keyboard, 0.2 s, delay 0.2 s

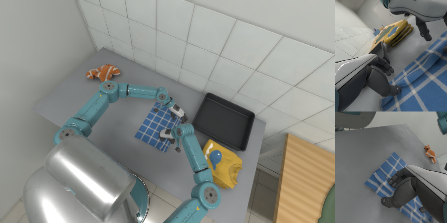R 64 890 282, 15 99 -8, -88 17 44, 42, tips 15 18 124, 21 75 125, 4 75 125. L 135 889 422, 15 98 -8, -88 17 44, 43, tips 15 -18 124, 21 -76 125, 4 -76 125. Base. Camera 1692, 6 88 47, 100 -7 0

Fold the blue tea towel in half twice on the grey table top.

R> d4 s2 L> d3 s2
